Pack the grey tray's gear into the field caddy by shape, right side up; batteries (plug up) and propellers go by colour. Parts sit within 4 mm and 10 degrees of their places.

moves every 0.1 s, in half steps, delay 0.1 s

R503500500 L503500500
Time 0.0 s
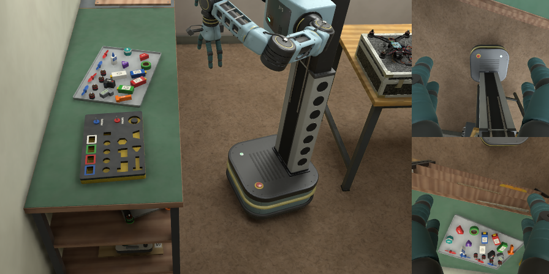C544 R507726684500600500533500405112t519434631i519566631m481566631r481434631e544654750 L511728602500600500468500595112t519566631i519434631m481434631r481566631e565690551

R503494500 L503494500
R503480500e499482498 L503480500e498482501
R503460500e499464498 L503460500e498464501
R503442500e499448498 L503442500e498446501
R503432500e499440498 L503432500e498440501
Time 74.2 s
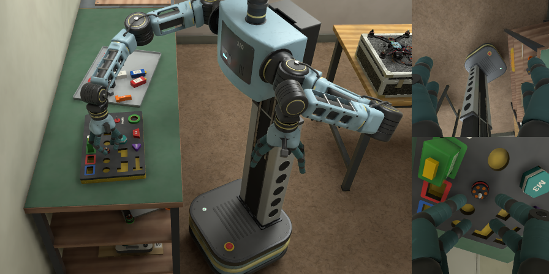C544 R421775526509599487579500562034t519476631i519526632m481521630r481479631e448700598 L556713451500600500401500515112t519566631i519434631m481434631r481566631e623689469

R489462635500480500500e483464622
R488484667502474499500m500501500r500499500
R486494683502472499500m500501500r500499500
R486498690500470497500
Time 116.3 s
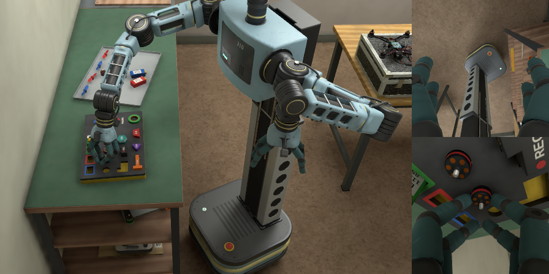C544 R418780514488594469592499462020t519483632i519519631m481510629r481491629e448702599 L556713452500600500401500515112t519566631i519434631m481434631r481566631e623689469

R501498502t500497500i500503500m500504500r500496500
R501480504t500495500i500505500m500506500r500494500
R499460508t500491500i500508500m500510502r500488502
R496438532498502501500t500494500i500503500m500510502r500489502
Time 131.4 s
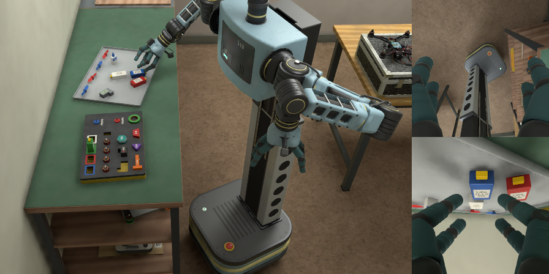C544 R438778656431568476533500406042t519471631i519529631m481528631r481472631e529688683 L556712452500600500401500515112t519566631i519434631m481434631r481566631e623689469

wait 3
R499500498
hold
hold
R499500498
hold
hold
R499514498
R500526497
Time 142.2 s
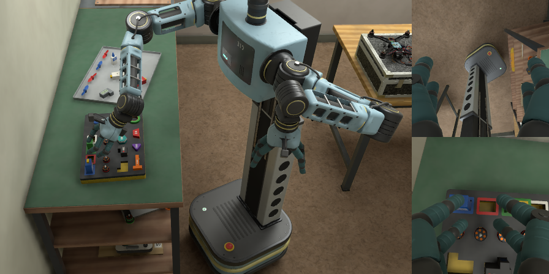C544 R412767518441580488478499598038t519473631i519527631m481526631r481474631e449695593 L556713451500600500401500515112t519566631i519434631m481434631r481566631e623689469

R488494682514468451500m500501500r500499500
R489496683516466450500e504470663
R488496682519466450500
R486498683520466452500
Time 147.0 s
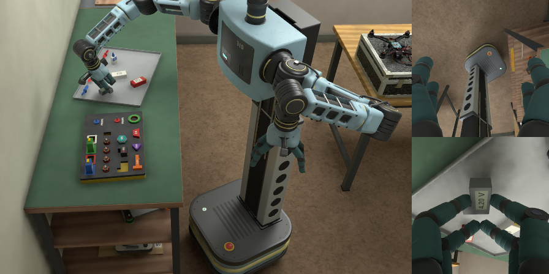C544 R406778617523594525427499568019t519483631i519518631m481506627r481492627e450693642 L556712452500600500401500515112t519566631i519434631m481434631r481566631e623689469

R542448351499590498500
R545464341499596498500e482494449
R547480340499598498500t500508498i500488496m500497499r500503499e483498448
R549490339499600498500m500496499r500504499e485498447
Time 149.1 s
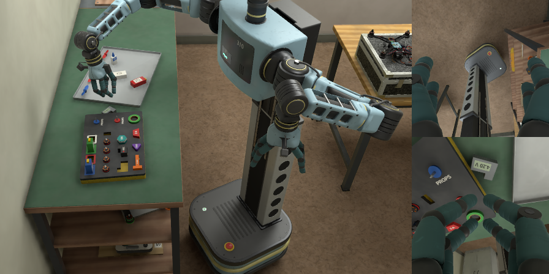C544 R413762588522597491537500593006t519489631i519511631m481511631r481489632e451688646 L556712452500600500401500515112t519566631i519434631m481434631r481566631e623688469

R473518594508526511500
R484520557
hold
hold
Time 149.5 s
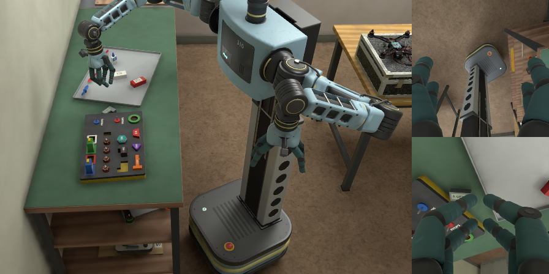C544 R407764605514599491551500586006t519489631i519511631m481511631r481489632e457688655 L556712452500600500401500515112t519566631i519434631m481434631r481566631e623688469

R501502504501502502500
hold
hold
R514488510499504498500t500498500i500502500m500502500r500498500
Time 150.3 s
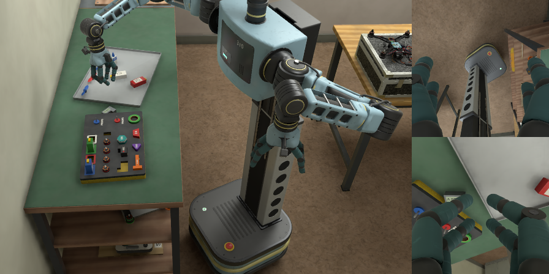C544 R410763608515598490555500583019t519482632i519517631m481517631r481483632e460688659 L555712452500600500401500515112t519566631i519434631m481434631r481566631e623688469

R636508593483538480500
R639534593482540481500e638518586
R630558588482536481500e626516568
R602576565485528486500e594514544
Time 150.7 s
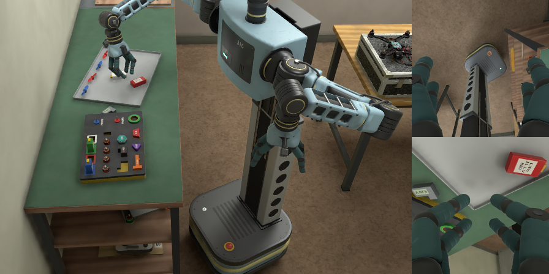C544 R428764621520596480569501572024t519480632i519520631m481520631r481480632e477690674 L556712452500600500401500515112t519566631i519434631m481434631r481566631e623688469

R570580544490520490500
R539568524
R519552513
R509532506
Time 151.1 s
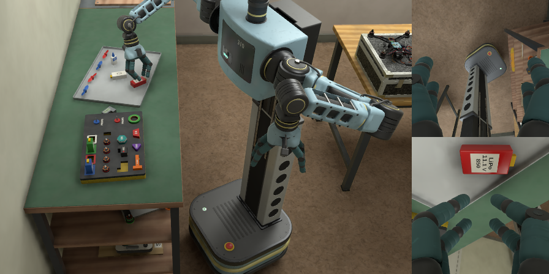C544 R441775630523593471578501562024t519480632i519520631m481520631r481480632e488691680 L556712452500600500401500515112t519566631i519434631m481434631r481566631e623688469

hold
hold
hold
hold
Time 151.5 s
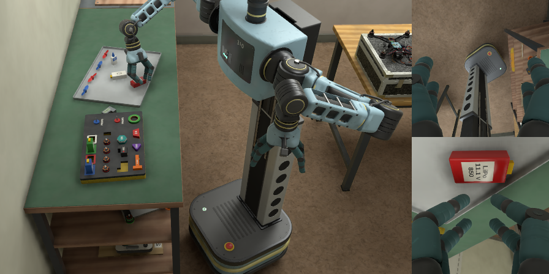C544 R442779630523593471579500562024t519480632i519520631m481520631r481480632e487691679 L556712452500600500401500515112t519566631i519434631m481434631r481566631e623688469

R502510499499500498500
R502520499
R502524499
R500522500
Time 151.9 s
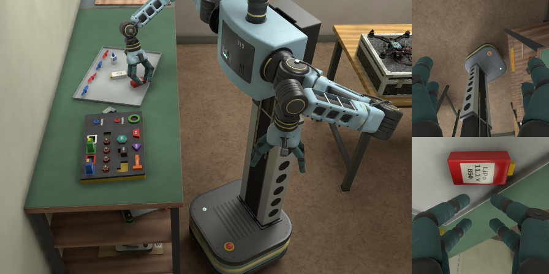C544 R442781630524593470579500562024t519480632i519520631m481520631r481480632e487691679 L556712452500600500401500515112t519566631i519434631m481434631r481566631e623688469

R500516500
hold
R494504509
R485500518
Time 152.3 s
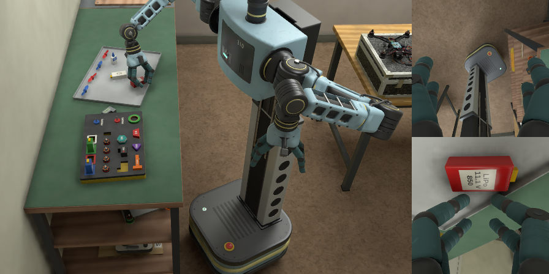C544 R442783630524593470579500562024t519480632i519520631m481520631r481480632e485691678 L556712452500600500401500515112t519566631i519434631m481434631r481566631e623688469

R481498525
R480498527
R485496520
R494490512
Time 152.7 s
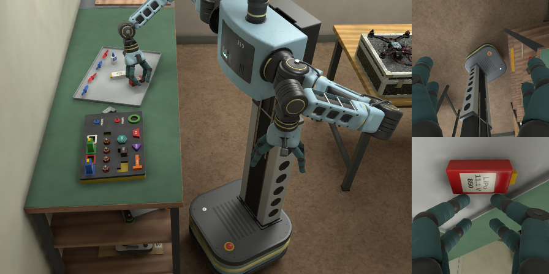C544 R439783633524592470579500562024t519480632i519520631m481520631r481480632e484691678 L556712452500600500401500515112t519566631i519434631m481434631r481566631e623688469

R499478506500504500500
R501468504497512500500
R501466509492532496500
R500470514487550492500e549506517
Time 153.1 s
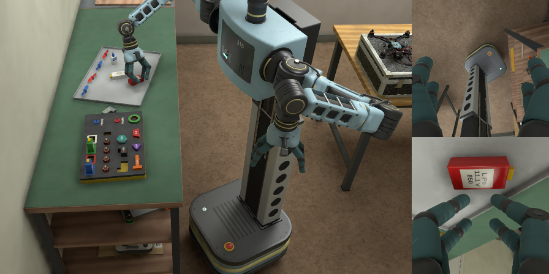C544 R438780634523592469580500559024t519480632i519520631m481520631r481480632e485691678 L556712452500600500401500515112t519566631i519434631m481434631r481566631e623688469

R499480520481570491500e560512519
R499486523479582490500
R500492524477588494500
R501494526475592496500
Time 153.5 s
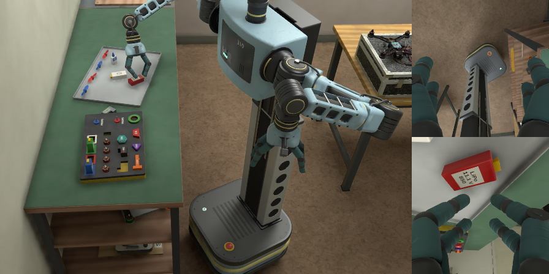C544 R438777637516589457594500534024t519480632i519520631m481520631r481480632e493692681 L556712452500600500401500515112t519566631i519434631m481434631r481566631e623688469

R501496526474592501500
R500498524475594503500e599512509
R502500523475594506500
R502500523474594508500
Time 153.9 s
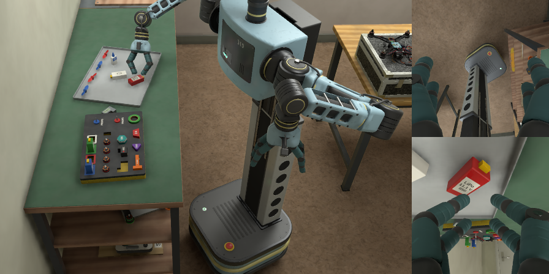C544 R437777640489581443598500481024t519480632i519520631m481520631r481480632e506693684 L556712452500600500401500515112t519566631i519434631m481434631r481566631e623688469

R502500520476590512500
R502500520479586512500
R503500518483574514500
R502500513486562512500
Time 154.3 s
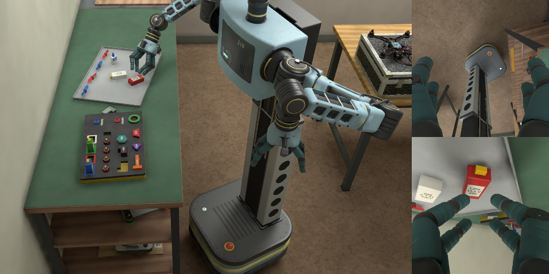C544 R436776643458573446579500438024t519480632i519520631m481520631r481480632e521694684 L556712452500600500401500515112t519566631i519434631m481434631r481566631e623688469

R501506509491542509500e536506492
R501510504
R500510503
hold
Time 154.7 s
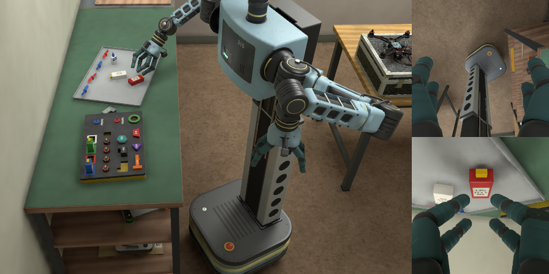C544 R436777645444568454563499422024t519480632i519520631m481520631r481480632e528694683 L556712452500600500401500515112t519566631i519434631m481434631r481566631e623688469

R498504501500502500500
R500502500
hold
hold
R502502499501500502500t500495500i500505500m500505500r500495500
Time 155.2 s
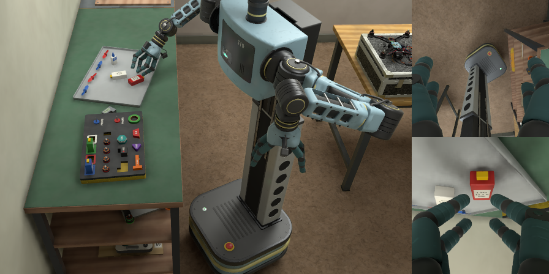C544 R436778645443568454562499421024t519480632i519520631m481520631r481480632e528695682 L556712452500600500401500515112t519566631i519434631m481434631r481566631e623688469

R500504497500502503500t500492500i500508500m500508500r500492500
R501508494
R501510494m500505500
R499518496
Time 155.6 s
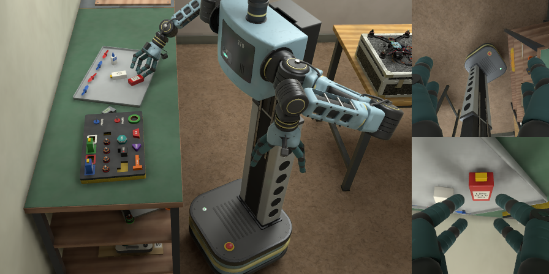C544 R436779645442568455561500421038t519472632i519527631m481527631r481473632e528696682 L556712452500600500401500515112t519566631i519434631m481434631r481566631e623688469

R500524497
R499526498
R500524500
hold
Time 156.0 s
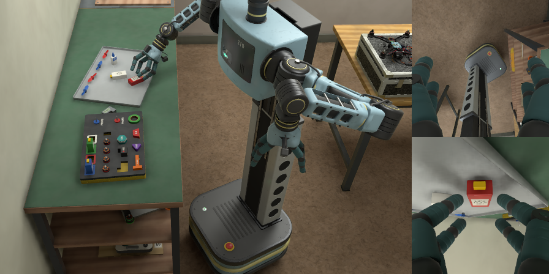C544 R436782644442567455561500421040t519472632i519528631m481528631r481472632e528698682 L556712452500600500401500515112t519566631i519434631m481434631r481566631e623688469

hold
R500504500
hold
hold
hold
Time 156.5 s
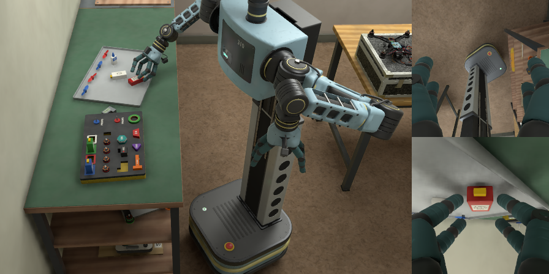C544 R436784644442568455561500421040t519472632i519528631m481528631r481472632e527700682 L556712452500600500401500515112t519566631i519434631m481434631r481566631e623688469

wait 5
R499502498t500513500i500488500m500488500r500513500
R499504498
Rt500514499i500488500m500487500r500514499
Rt500500499i500500499m500494499r500507499
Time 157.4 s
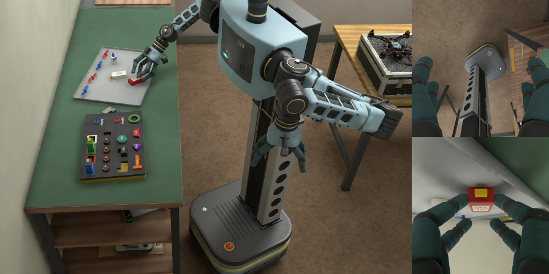C544 R436784644442568455561500421028t519479632i519523632m481519631r481482632e527700682 L556712452500600500401500515112t519566631i519434631m481434631r481566631e623688469

Rm500494500r500505500
R500500500t500507498i500492498m500496499r500504499
R500486500t500513497i500485496m500491496r500509496
R500468500t500516495i500480494m500487494r500514493
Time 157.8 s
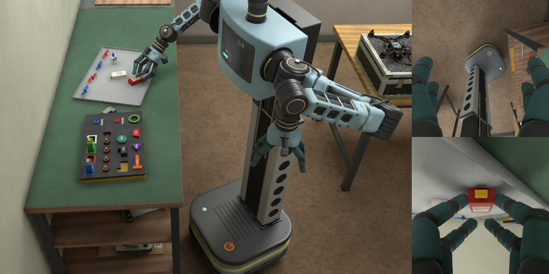C544 R436784644442568455561500421028t518480632i519524632m481512631r481489631e527700682 L556712452500600500401500515112t519566631i519434631m481434631r481566631e623688469

R500456500i500478493m500488494
R500452500m500492496
R500464500
R500476500
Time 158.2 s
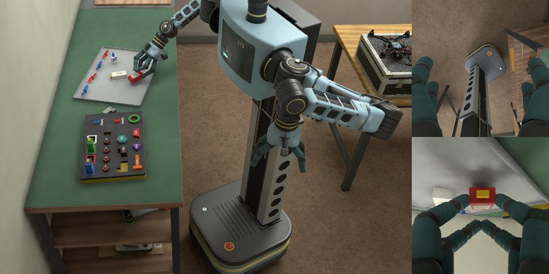C544 R436778644442568455561500421026t519482631i519524632m481507628r481495628e527696682 L556712452500600500401500515112t519566631i519434631m481434631r481566631e623688469

hold
hold
hold
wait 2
B497497507
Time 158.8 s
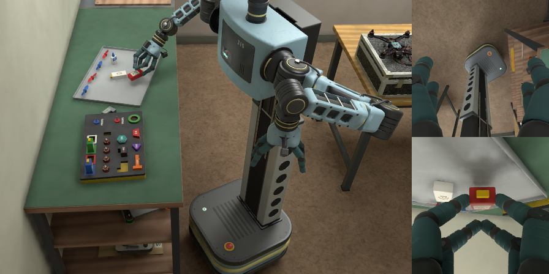C544 R436776644442568455561500421026t519482631i519524632m481507628r481495628e528693683 L556712452500600500401500515112t519566631i519434631m481434631r481566631e623688469

B493491519
B487484534
B482478547
R502502506 B478472558
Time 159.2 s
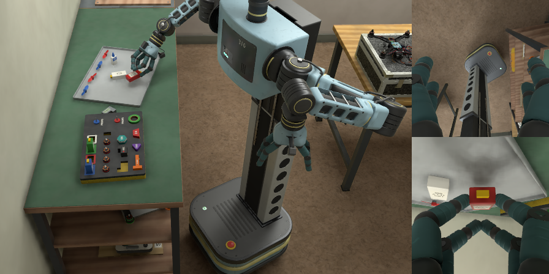C544 R433776642444568452565500424026t519482631i519524632m481507628r481495628e523693685 L562713455500600501401500510112t519566631i519434631m481434631r481566631e629688476

R502502506500500500500 B475468567
B473464574
B472462579
B472461580
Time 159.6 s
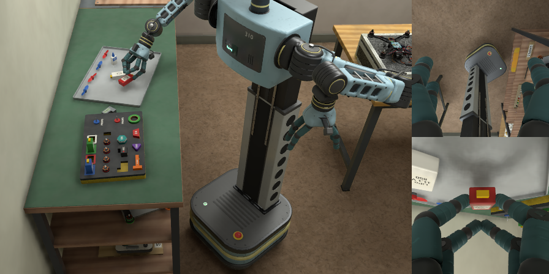C544 R425776635454568443578500437026t519482631i519524632m481507628r481495628e505693693 L586712475500600500400500492112t519566631i519434631m481434631r481566631e647688507

R497500500 B472463579
R499500498 B473465574
B476468567
B479473558
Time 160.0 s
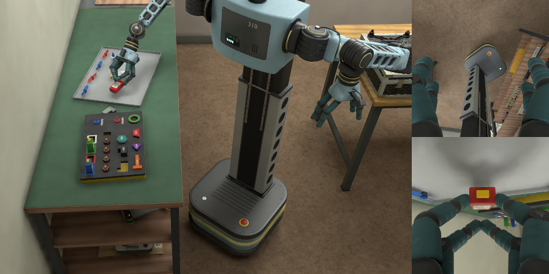C544 R416776623468568434590500456026t519482631i519524632m481507628r481495628e482693697 L608712503500600500405500470112t519566631i519434631m481434631r481566631e661688547

B483478547
B487485533
B493491519
hold
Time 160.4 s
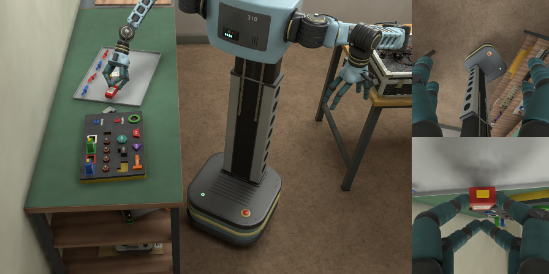C544 R412776615477568430595500469026t519482631i519524632m481507628r481495628e467693698 L619712523500600500410500457112t519566631i519434631m481434631r481566631e665688574

hold
hold
hold
hold
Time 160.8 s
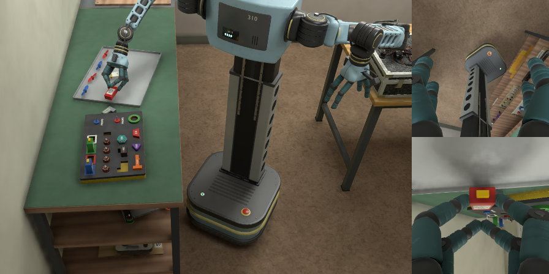C544 R412776613478568430595500470026t519482631i519524632m481507628r481495628e465693697 L620712523500600500410500456112t519566631i519434631m481434631r481566631e666688576

hold
R499478496502498499500
R498454487506492498500
R497426461517478496500
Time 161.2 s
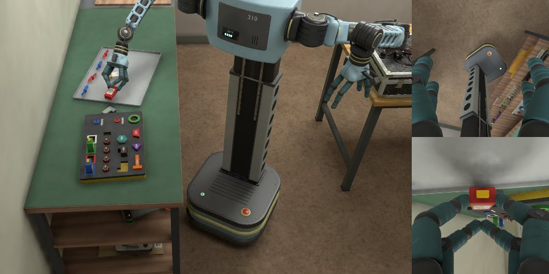C544 R412776614478568430595500470026t519482631i519524632m481507628r481495628e465693697 L620712524500600500410500456112t519566631i519434631m481434631r481566631e666688576

R497412433530460494500e418404452
R497414402543444495500e390418426
R497424380553432495500e377456408
R496438369559426500500e371498392
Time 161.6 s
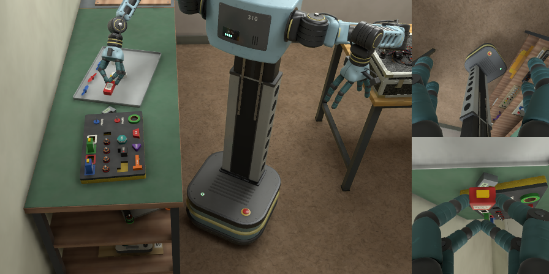C544 R412764607490577436599501486026t519482631i519524632m481507628r481495628e455680692 L620712524500600500410500456112t519566631i519434631m481434631r481566631e666688576

R495450364559424505500
R495462364558424513500
R496470366557424519500
R499480366554424525500
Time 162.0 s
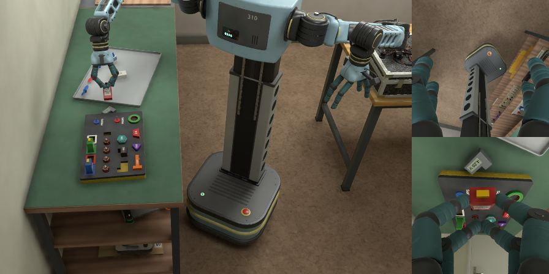C544 R412757588510592463597500525026t519482631i519524632m481507628r481495628e436681674 L620712524500600500410500456112t519566631i519434631m481434631r481566631e666688577

R502486367553424531500
R504492366551424538500
R505494367547422543500
R506496369542422549500
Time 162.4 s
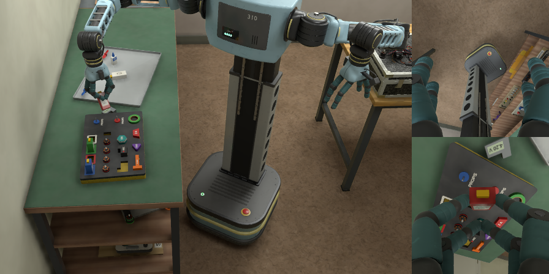C544 R411755568505600494579500561026t519482631i519524632m481507628r481495628e424692646 L620712523500600500410500456112t519566631i519434631m481434631r481566631e666688577

R507496371538422551500
R505498372532422556500
R505498374527420559500
R505498374521420561500
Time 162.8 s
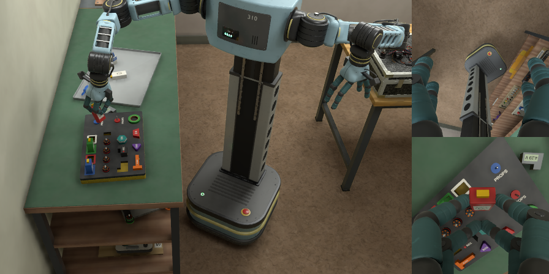C544 R412755549479597512549500587026t518482631i519524632m481507628r481495628e425698619 L620712523500600500410500456112t519566631i519434631m481434631r481566631e666688577

R503500376515420563500
R502506381509422562500
R501516390503426557500
R501548421500446542500
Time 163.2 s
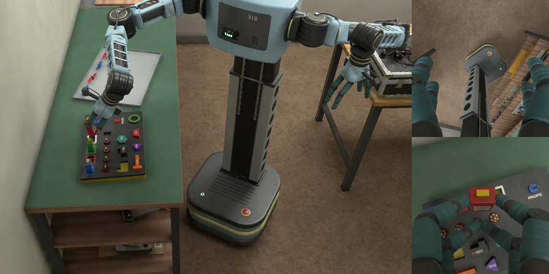C544 R412755530447585505511500599026t518482631i519524632m481507628r481495628e432698602 L620713523500600500410500456112t519566631i519434631m481434631r481566631e666688577

R500580454498466526500
R499590484
R496582498
R497558502
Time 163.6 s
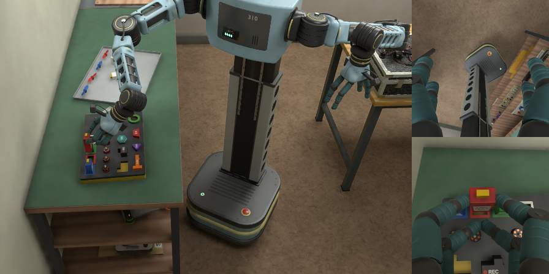C544 R412763519433574492488500599026t518482631i519524632m481507628r481495628e436702596 L620713523500600500410500456112t519566631i519434631m481434631r481566631e666688577

R498536504
hold
hold
hold
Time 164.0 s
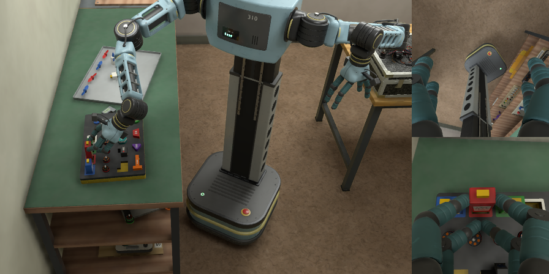C544 R412771519433573491487500599026t518482631i519524632m481507628r481495628e438706596 L620712523500600500410500456112t519566631i519434631m481434631r481566631e666688577

Rt500512496i500477492
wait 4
R499498506
hold
hold
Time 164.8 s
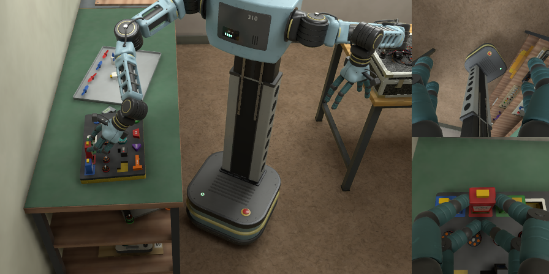C544 R412771519433573491486500599026t518482631i519524632m481507628r481495628e438706596 L620713523500600500410500456112t519566631i519434631m481434631r481566631e666688577

hold
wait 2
R499500498503502498500
R499502496505504497500
R501506494
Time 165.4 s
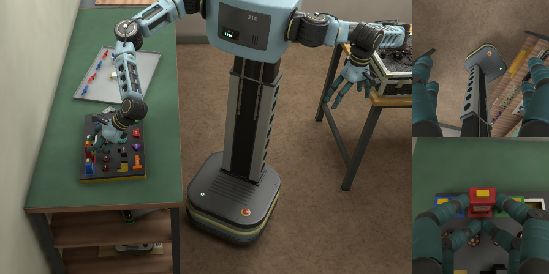C544 R411771519433574491487500599026t518482631i519524632m481507628r481495628e438706596 L620712523500600500410500456112t519566631i519434631m481434631r481566631e666688577

R502510496503502498500
R500514500
R500514503
R500516503
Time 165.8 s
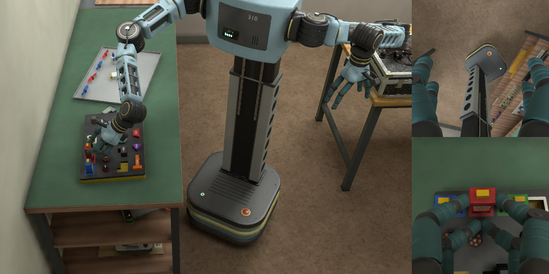C544 R411773518434575494488498599026t518482631i519524632m481507628r481495628e440706594 L620713523500600500410500456112t519566631i519434631m481434631r481566631e666688577

R500514503
R500514503
R500514503
R500516503
